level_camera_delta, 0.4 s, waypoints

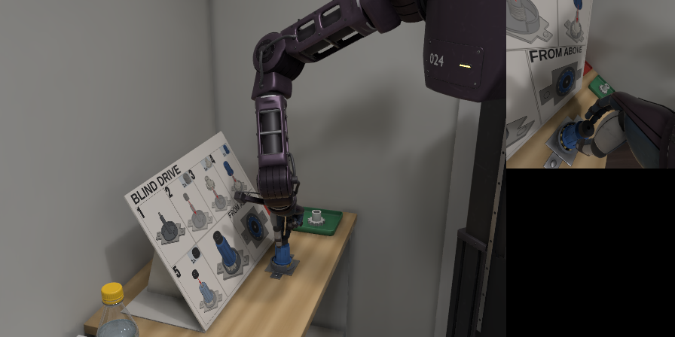R 49 599 1122, -1 100 0, 31 0 95, 33, tips 12 16 105, 20 62 105, 5 63 106, -8 34 53, -18 33 47. Base. Camera 674, -1 36 93, 100 2 0

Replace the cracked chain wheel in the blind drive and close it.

R500500500500600500499t500500500i500500500m500500500r500500502l500500501 B500500500
